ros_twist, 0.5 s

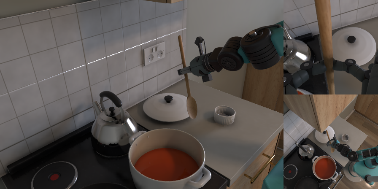R 477 180 296, 83 -10 -54, -19 -97 -12, 5, tips 0 -12 107, 19 73 119, 0 7 109, -19 65 122. Camera -37 840 693, 65 -57 -50, -68 -73 -5

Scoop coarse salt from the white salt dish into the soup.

twist: {linear: {x: 0.056, y: -0.136, z: -0.039}, angular: {x: -0.20, y: -0.02, z: 0.76}}
gripper: {position: 0.000}
thumb: {thumb_x: 0.000, thumb_y: 0.000, thumb_z: 0.000}
index: {index_x: 0.000, index_y: 0.000, index_z: 0.000}
middle: {middle_x: 0.000, middle_y: 0.000, middle_z: 0.000}
ring: {ring_x: 0.000, ring_y: 0.000, ring_z: 0.000}
